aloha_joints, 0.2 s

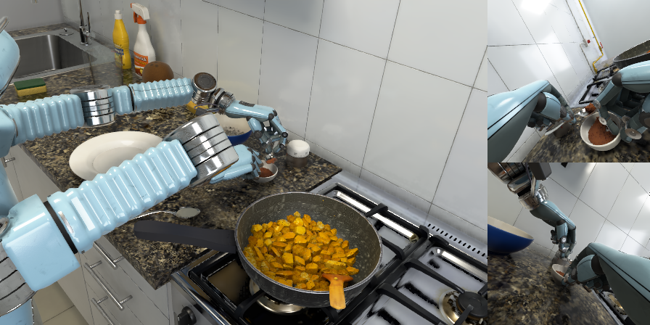R joints 109 19 -117 91 22 -74 143, 664 94 33, 45 17 -88, 89 -13 43, 0, tips 18 81 126, 18 97 128, 7 72 79, -9 64 62, -21 62 55. L joints 76 43 -53 39 132 -50 -56, 753 112 69, 5 -36 -93, -68 68 -30, 0, tips 18 -80 126, 18 -97 127, 6 -73 78, -10 -63 62, -21 -62 55. Torso joints 353. Camera 95 -649 666, 50 67 -54, 82 -57 5
[1.320, 0.744, -0.916, 0.678, 2.307, -0.866, -0.980, 0.00, 0.018, -0.080, 0.126, 0.018, -0.097, 0.127, 0.006, -0.073, 0.078, -0.010, -0.063, 0.062, -0.021, -0.062, 0.055, 1.899, 0.340, -2.033, 1.585, 0.382, -1.291, 2.496, 0.00, 0.018, 0.081, 0.126, 0.018, 0.097, 0.128, 0.007, 0.072, 0.079, -0.009, 0.064, 0.062, -0.021, 0.062, 0.055, 0.353]

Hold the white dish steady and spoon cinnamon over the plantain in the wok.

[1.333, 0.745, -0.930, 0.674, 2.298, -0.867, -0.934, 0.00, 0.016, -0.083, 0.125, 0.018, -0.093, 0.126, 0.007, -0.071, 0.075, -0.009, -0.064, 0.062, -0.020, -0.061, 0.055, 1.899, 0.340, -2.033, 1.585, 0.382, -1.291, 2.496, 0.00, 0.015, 0.084, 0.125, 0.018, 0.094, 0.127, 0.007, 0.070, 0.076, -0.010, 0.064, 0.062, -0.021, 0.062, 0.055, 0.353]
